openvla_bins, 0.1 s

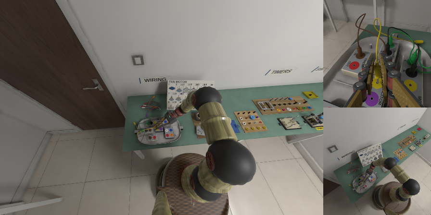R -44 166 906, -80 57 19, -42 -76 50, 11. Base. Camera 928, 0 -55 -83

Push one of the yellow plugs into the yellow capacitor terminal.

127 130 129 128 128 128 18 128 128 128
